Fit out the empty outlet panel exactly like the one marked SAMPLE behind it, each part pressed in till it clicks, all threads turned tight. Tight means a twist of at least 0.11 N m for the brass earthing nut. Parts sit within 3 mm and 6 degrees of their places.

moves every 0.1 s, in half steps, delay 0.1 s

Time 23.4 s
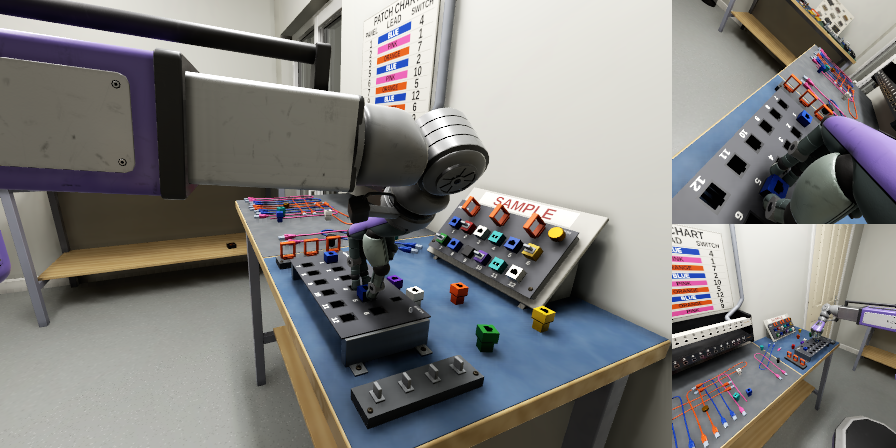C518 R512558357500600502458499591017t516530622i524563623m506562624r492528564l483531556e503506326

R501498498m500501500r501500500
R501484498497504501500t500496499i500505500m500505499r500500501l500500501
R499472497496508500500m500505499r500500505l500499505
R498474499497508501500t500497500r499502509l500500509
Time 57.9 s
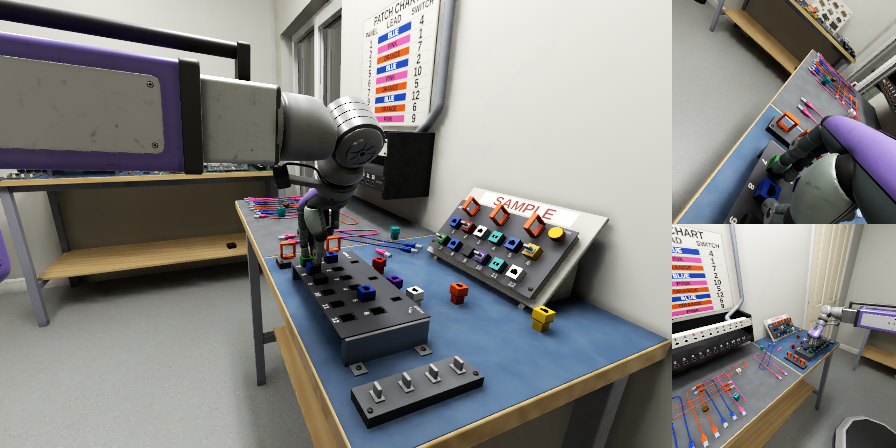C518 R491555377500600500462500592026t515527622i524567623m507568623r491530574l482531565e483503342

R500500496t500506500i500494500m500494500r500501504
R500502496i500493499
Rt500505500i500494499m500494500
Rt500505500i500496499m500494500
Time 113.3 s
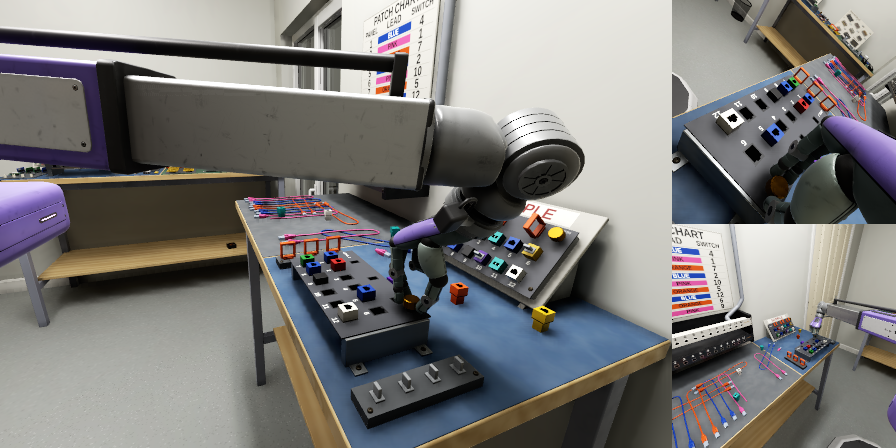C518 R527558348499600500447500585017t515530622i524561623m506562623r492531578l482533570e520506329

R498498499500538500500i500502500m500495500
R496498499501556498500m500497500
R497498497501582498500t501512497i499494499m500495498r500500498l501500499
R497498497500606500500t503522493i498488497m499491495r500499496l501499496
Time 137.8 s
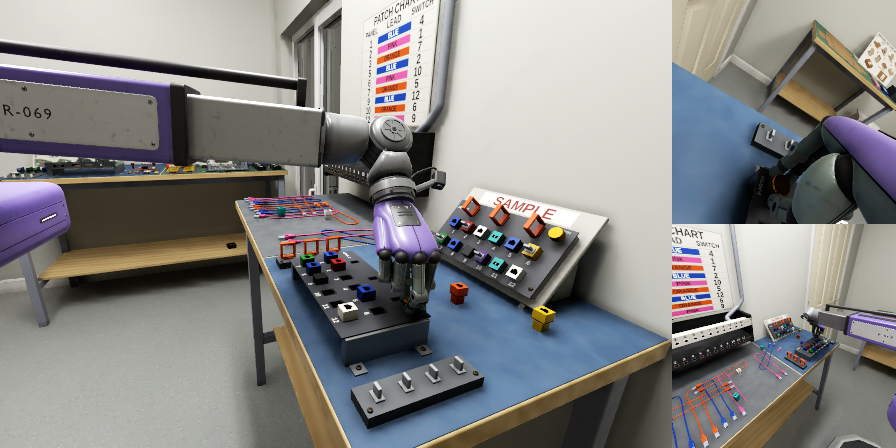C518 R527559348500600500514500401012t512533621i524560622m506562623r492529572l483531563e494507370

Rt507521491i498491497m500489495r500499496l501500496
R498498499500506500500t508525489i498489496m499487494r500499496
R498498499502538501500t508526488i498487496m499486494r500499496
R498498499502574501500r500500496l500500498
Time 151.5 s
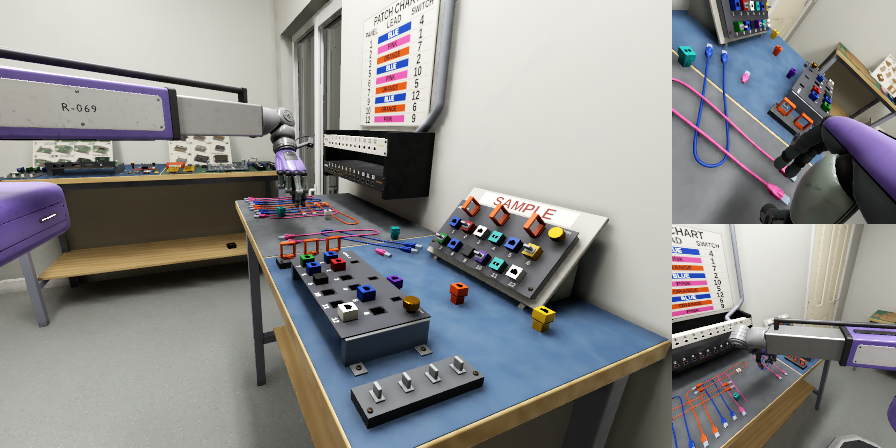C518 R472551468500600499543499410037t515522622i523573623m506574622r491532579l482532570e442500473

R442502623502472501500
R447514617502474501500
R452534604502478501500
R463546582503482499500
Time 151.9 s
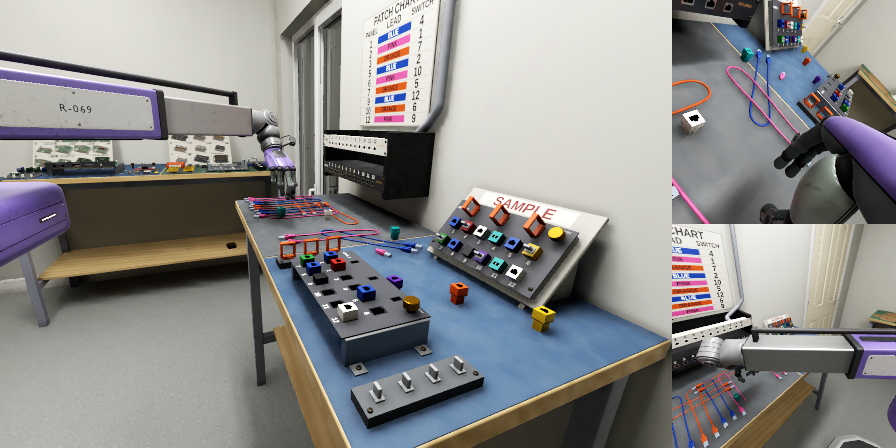C518 R461552492500600499559499419037t515522622i523573623m506574622r491532579l482532570e430502491

R475546552503488499500
R488532525502492501500
hold
R500502500
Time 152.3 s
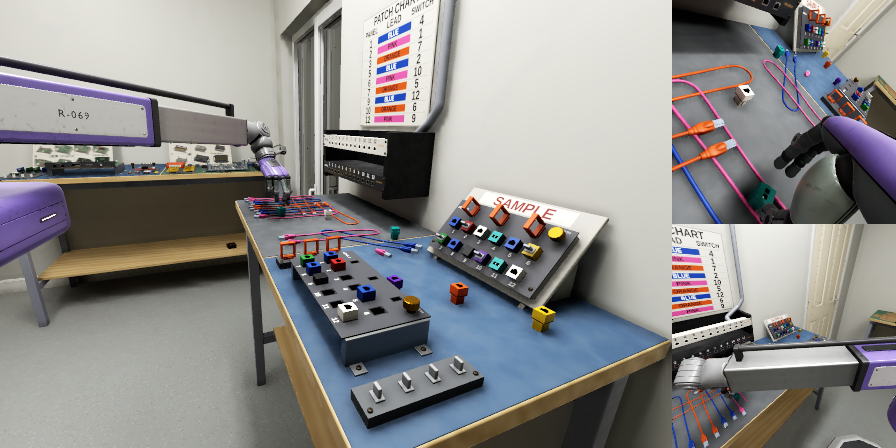C518 R456560502500600499565500424037t515522622i523573623m506574622r491532579l482532570e426508497

hold
R501498498
hold
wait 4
R501508496501498498500t500502500i500498500m500498500
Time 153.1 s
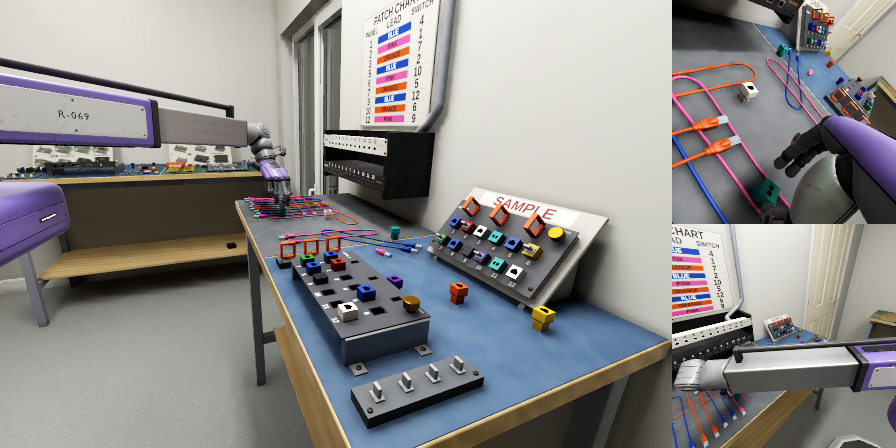C518 R457561502500600500565500424037t515522622i523573623m506574622r491532579l482532570e427508497

R501518496t500504500i500497500m500496500
R501522496500498500500i500497500
R501518498t500504500i500497500m500496500
Rt500503500i500497500m500496500
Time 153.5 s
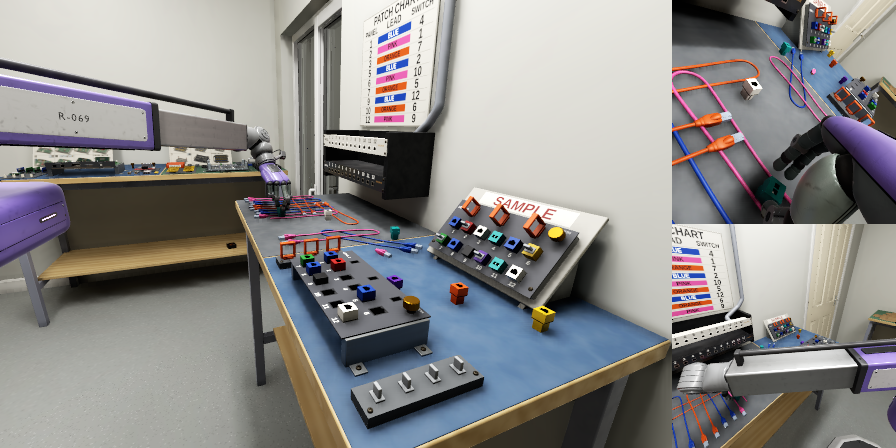C518 R457564501500600500566500425029t515526622i523570623m506570622r491532579l482532570e427512496

R499504497t500503500i500497500m500496500
Rt500503500i500497500m500496500
Rt500503500i500497500m500496500
Rt500503500i500497500m500496500
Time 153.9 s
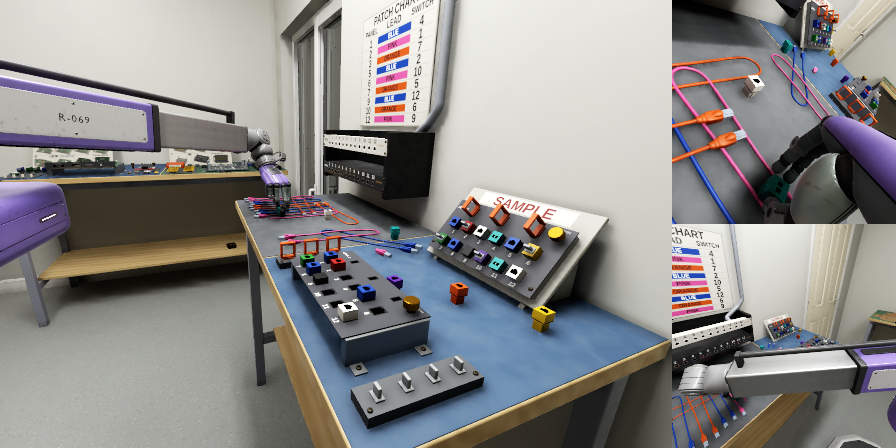C518 R457565501500600500566500425021t515529622i523566623m506564622r491532579l482532570e427512496

Rt500504500i500497500m500496500
Ri500496500m500496500
R501494498t500499500m500501500
R501476498i500496499
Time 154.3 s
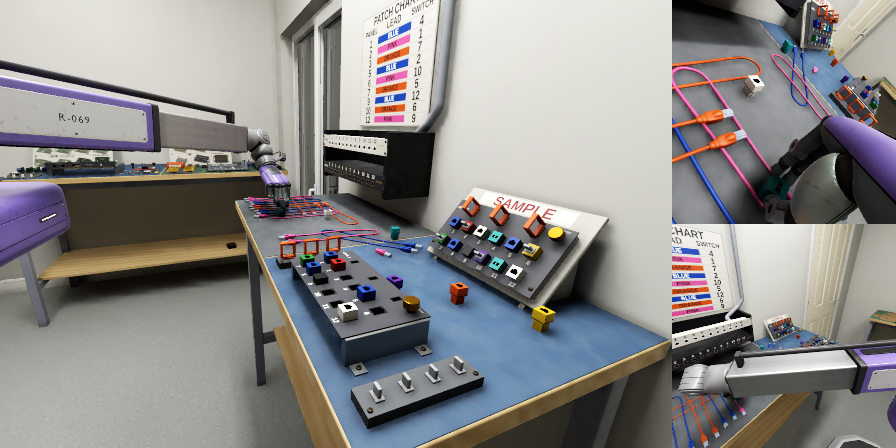C518 R457565501500600500566500425017t515530622i524563623m506562623r491532579l482532570e427512496

R500456496500498500500t500505499i500499500m500497499r500500499
R503440482500488500500t501514496i499497499m500493498r500499496l501499497
R509430463498476499500t502520493i499494499m500490497l501499496
R519426432498462499500i499492498r500499496l502499496
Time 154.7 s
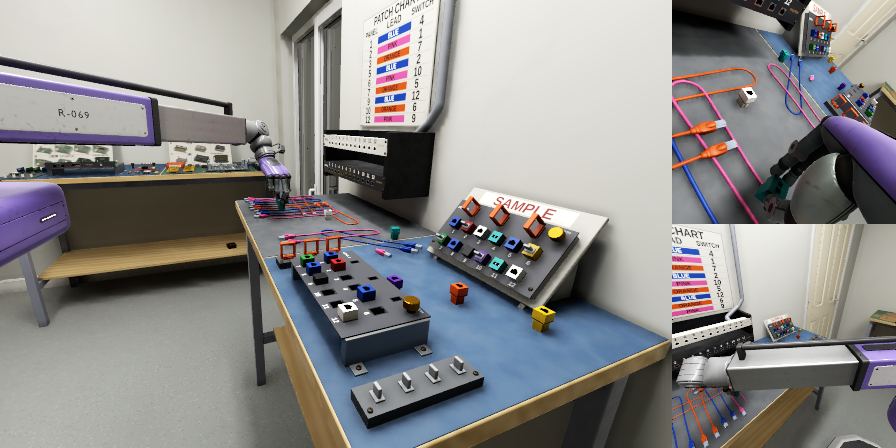C518 R458555498500600499571500430015t515532622i523563623m507562623r492531576l482531568e426504492

R526426409496450499500i499491498m499490496r500499496l502500496
R532446388494444498500r500499496l502500496
R534470378494440498500r500499496l501499496
R534490373494438498500r500499496l500499496
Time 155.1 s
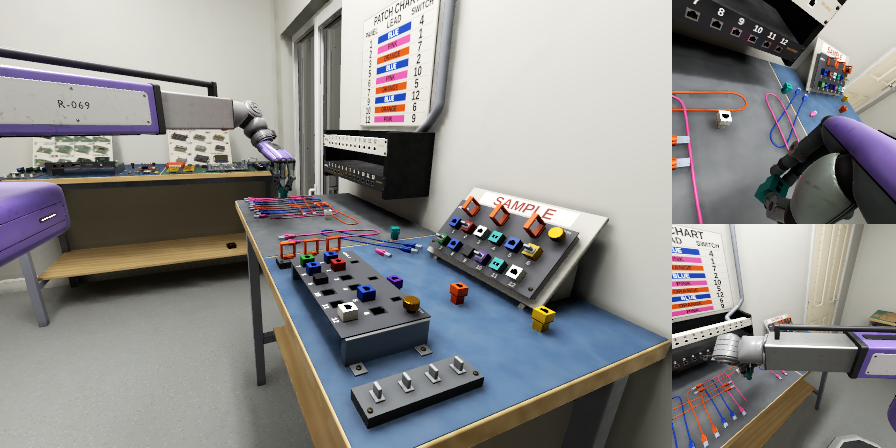C518 R464545479501600497591498460014t515533621i524562623m506561623r492530572l484531563e425495465

R534496373495436496500r500499496l500499496
R534498378496436494500
R537500381496434494500r500499496l500500498
R551500395496432494500
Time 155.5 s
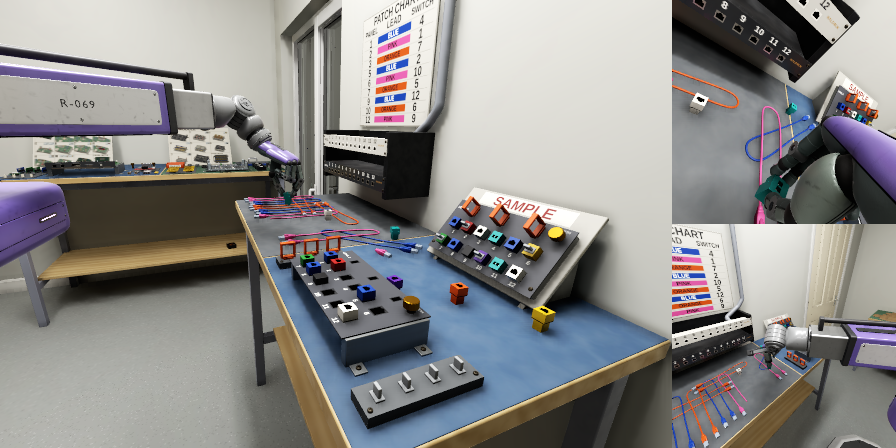C518 R471544455505600495600495503014t515533621i524562623m506561623r492529568l484530559e426496432

R568498411498432495500r500500496l500501499
R588498421498432495500
R596498422499434493500
R591500412499436493500m499490495r500500497
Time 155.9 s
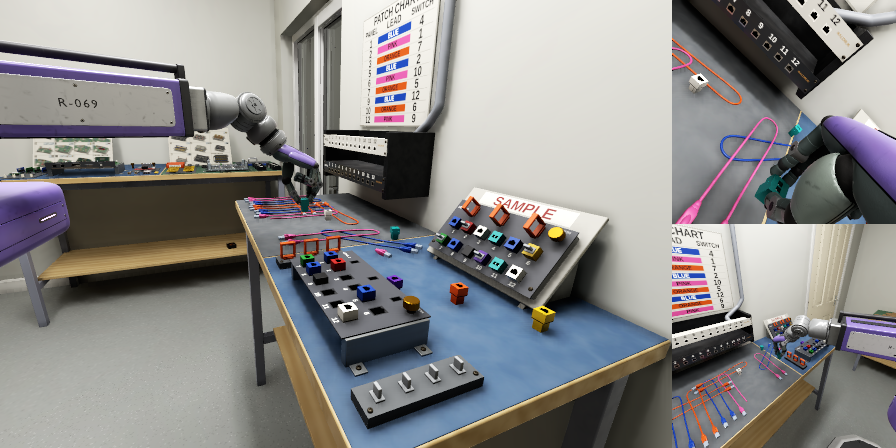C518 R486544439510599496588493547014t515533621i524562623m506561623r492529566l483531557e439496408

R581500399500438494500
R567498382500440494500
R551498374503442493500
R528498367502442494500
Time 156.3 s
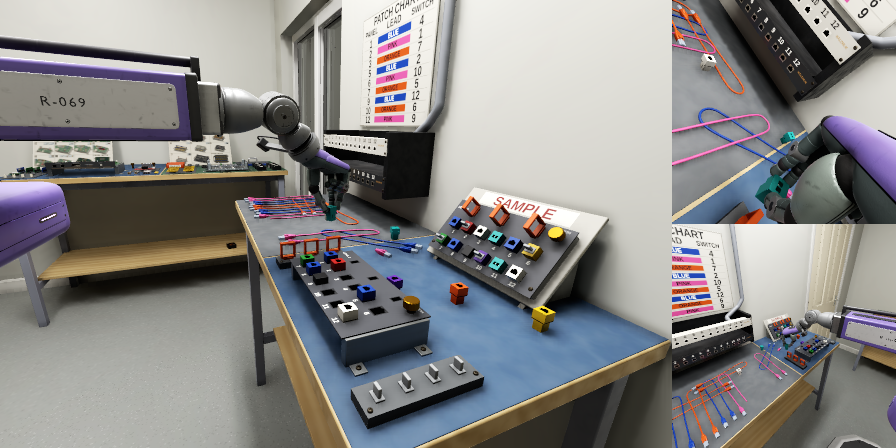C518 R499545418515599502562489578014t515533621i523562623m506561622r492528564l483531557e455497383

R511500364502442494500
R492500363500442494500
R478500366500442494500
R462500368501442496500
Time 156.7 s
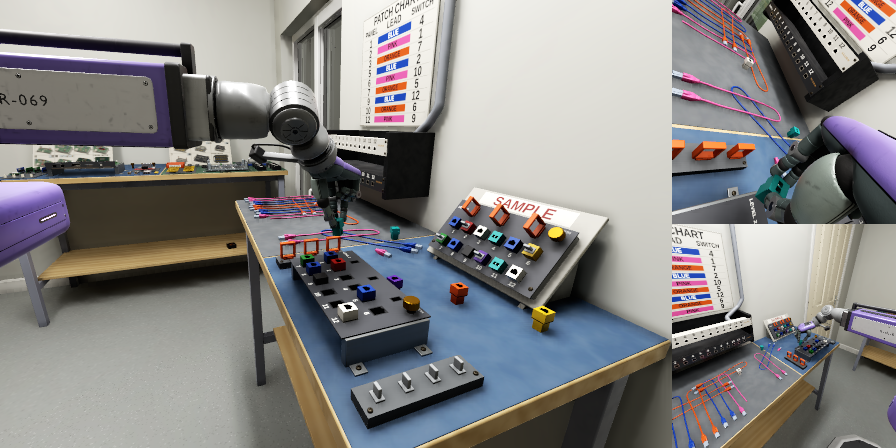C518 R499545392518598510527486595014t515533621i523562623m506561622r492528564l483531557e462498356

R461500372501440498500
R482502372501440498500
R513506372501440498500
R531520379502444501500
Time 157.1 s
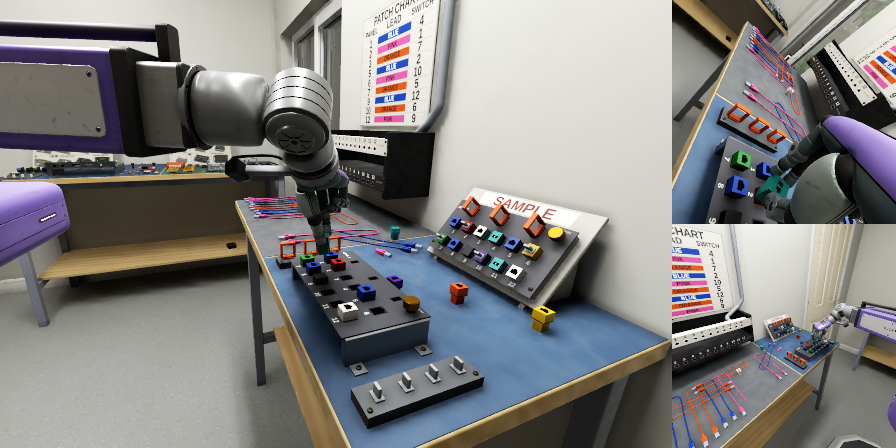C518 R496545368516597518488483598014t515533621i523562623m506561622r492528564l483531557e470499334

R532534394499450502500
R524542424499462502500
R516538450499474502500
R506526479
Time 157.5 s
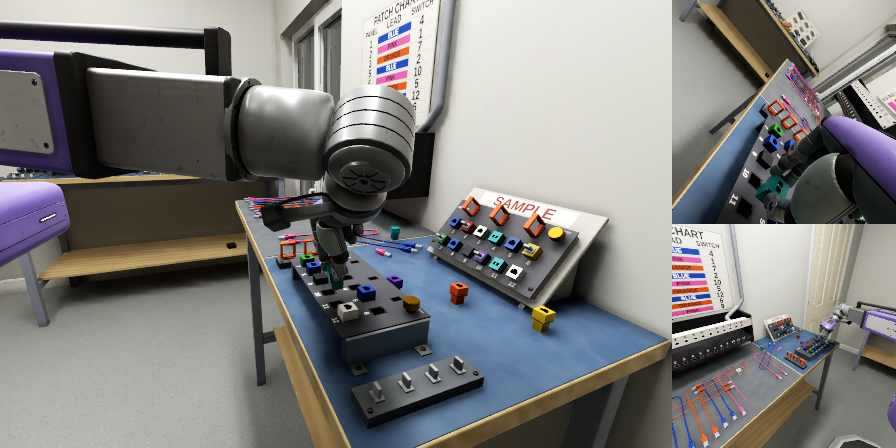C518 R501552352510597524463482591014t515533621i523562623m506561622r492528564l483531557e485506321

R501510492
hold
hold
hold
Rt501516494m500490496l501500500
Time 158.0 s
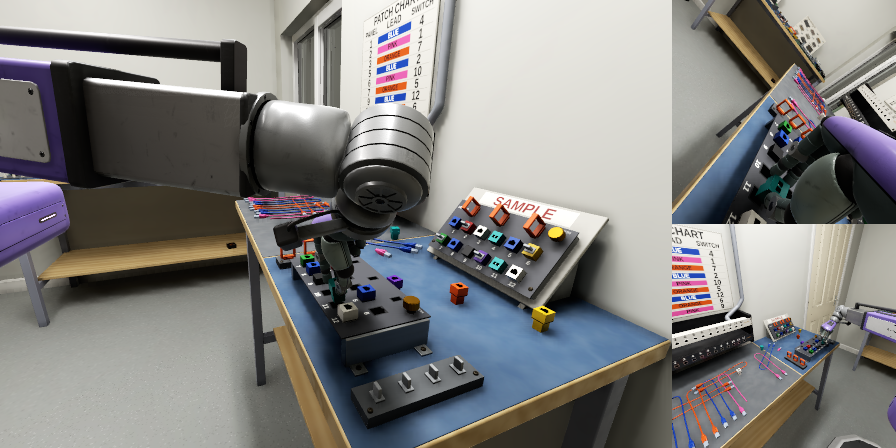C518 R501553351509597523461482591014t515533621i523562623m506561622r492528564l483531557e486507320

hold
R497498501
hold
hold
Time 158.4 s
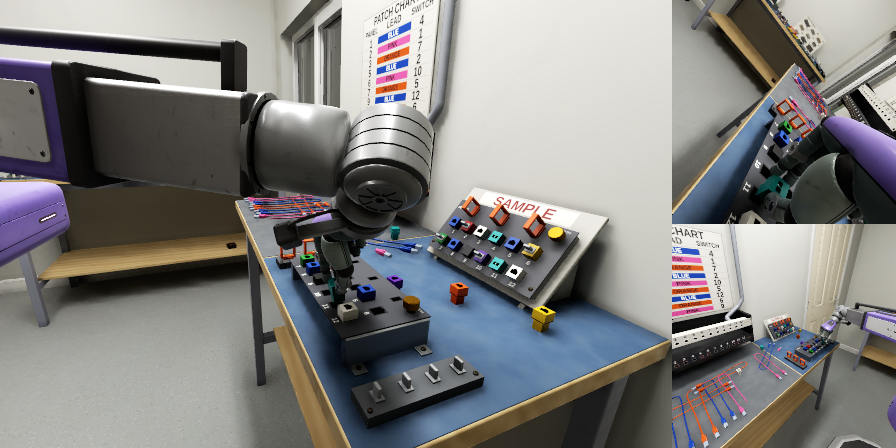C518 R501553351509597523461482591014t515533622i523562623m506561623r492528564l483531556e486507320

hold
R498506499503494497500
R498512499507492494500
R495510496507492494500
R491504494
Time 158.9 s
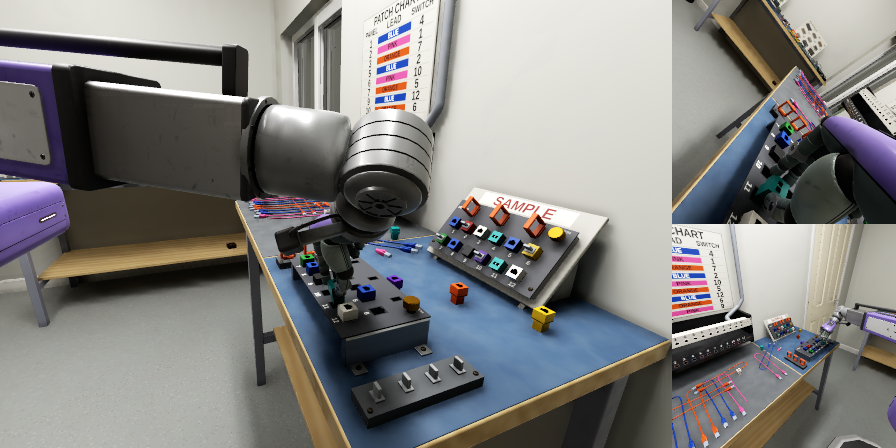C518 R501555351511596526458481589014t515533622i523562623m506561623r492528564l483531556e486509319

R494500493
R499500493497500501500
R504502500487500506500
R505504509475500509500
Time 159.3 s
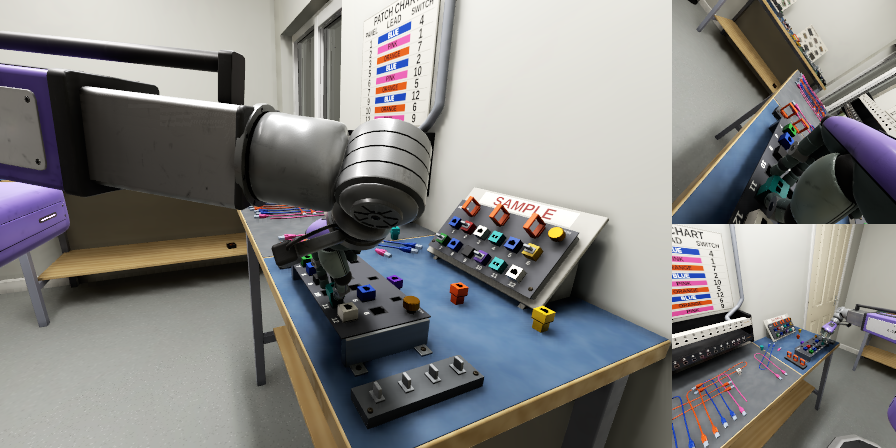C518 R500555350511596526457481588014t515533622i523562623m506561623r492528564l483531556e486508320

R507506516467500513500
R506506517467502513500
R504502510479502509500
hold
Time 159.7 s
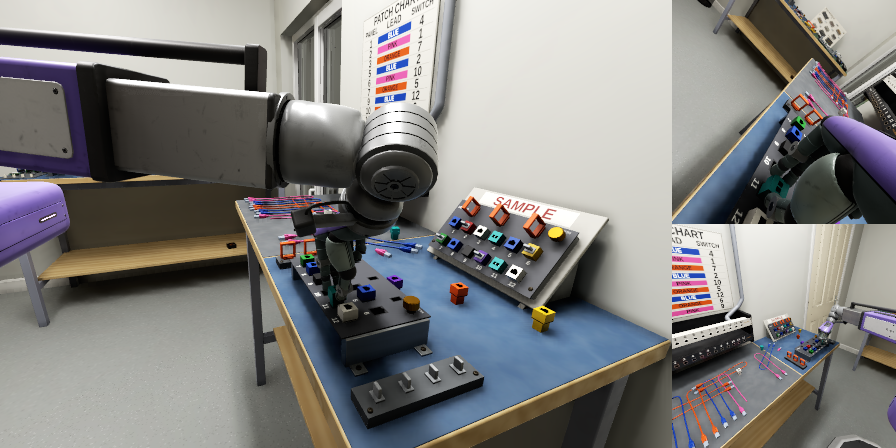C518 R501557352503600506458496591014t515532622i523562623m506561623r492528564l483531556e490505329

hold
hold
R500506500t500508498i499496499m500495498r500500499
R498514499t500501500i500501500m500501500r499500500
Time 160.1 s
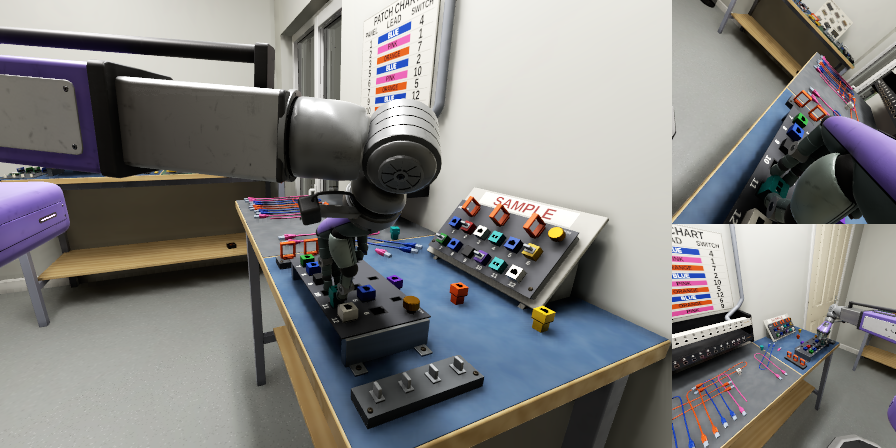C518 R501556352502600504459497591014t515532622i523562623m506561623r492528564l483531556e490505329

R498512499t500499500r499500500
Ri500501500m500501500r500500499
Rt500499499r501500500
R500496500498500499500t500499500i500501500m500501500
